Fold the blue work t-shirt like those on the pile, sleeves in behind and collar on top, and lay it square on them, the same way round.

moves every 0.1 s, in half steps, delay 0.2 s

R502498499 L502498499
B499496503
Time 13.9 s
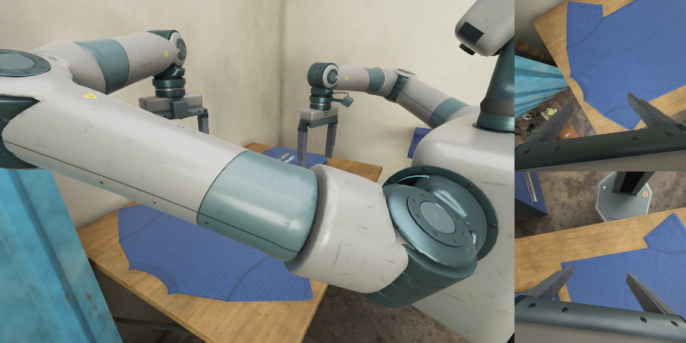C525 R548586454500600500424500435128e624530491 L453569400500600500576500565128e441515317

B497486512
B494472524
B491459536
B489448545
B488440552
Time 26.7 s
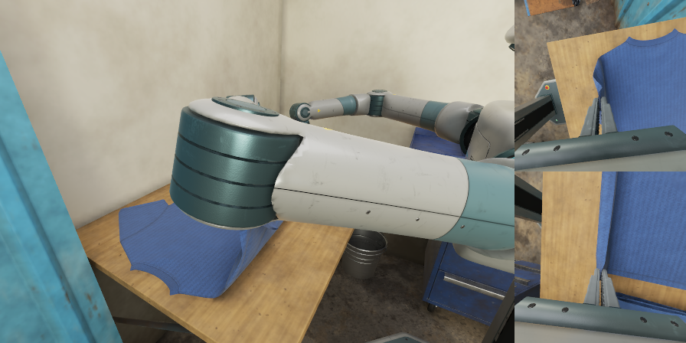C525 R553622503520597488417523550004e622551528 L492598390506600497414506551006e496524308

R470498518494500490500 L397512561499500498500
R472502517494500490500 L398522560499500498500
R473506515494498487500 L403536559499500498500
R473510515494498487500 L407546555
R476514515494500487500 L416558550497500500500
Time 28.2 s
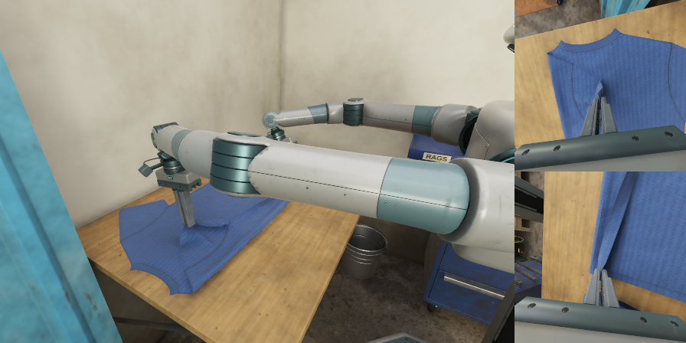C525 R540629511540589476424547546004e597558515 L448623416511599494415513551006e496548356

R500514500498500494500 L491544505
L496532501
R502504499
hold
hold
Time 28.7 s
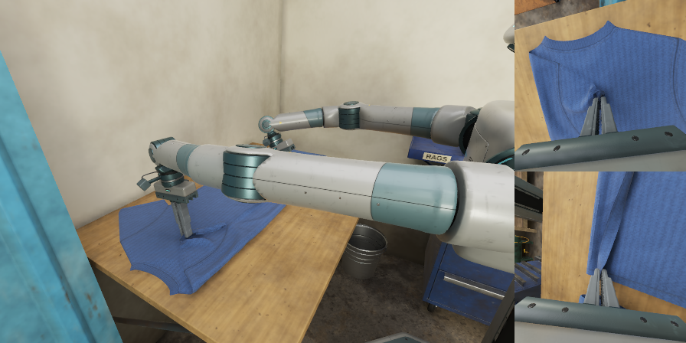C525 R539632511543587474426550545004e594560512 L446633418513599493415514551006e499554363

hold
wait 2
R503498497 L505498496
L507498496
hold
hold
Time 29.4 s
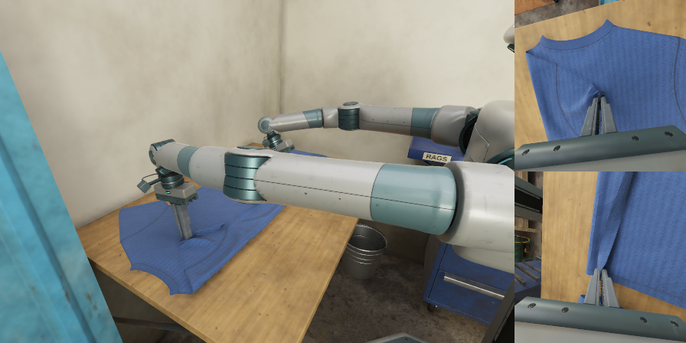C525 R539632511543587474426550545004e593560512 L445633418512599493415514551006e499555363

hold
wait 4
R500498500501500502510 L502498496500500503506
R498496501501500504516 L499498498502500506514
R494496502504500507500 L496498501504500507500
R493496504505500509508 L494498502505500509508
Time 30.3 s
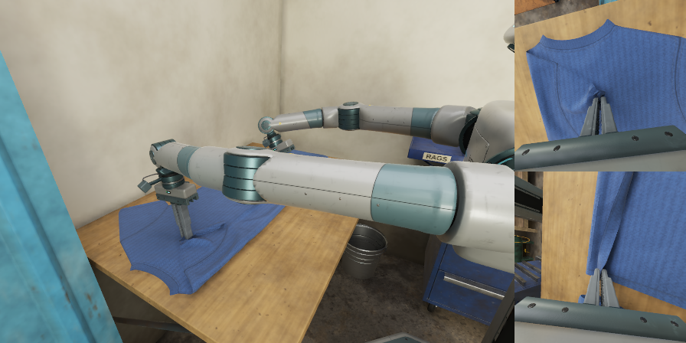C525 R539632511543587474426550545019e594560512 L446633418512599493415513551018e499554362

R491496502506500510500 L494498505505500509500
R490496504506500510506 L492498507506500510506
R493496504505500509500 L491498505505500509500
R493496504505500509500 L491498502505500509500
hold
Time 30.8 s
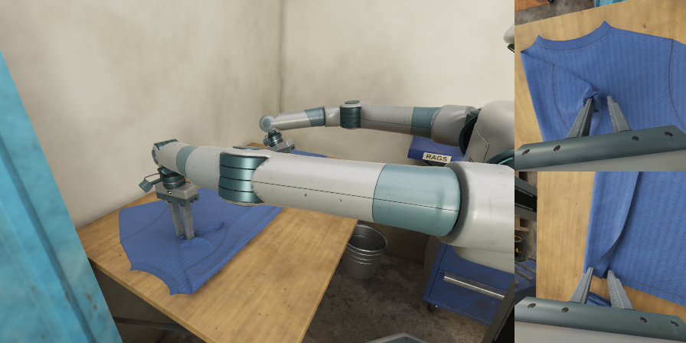C525 R537632512538590477423544546034e596559514 L444633419506600496414507551034e497553358

hold
hold
hold
hold
hold
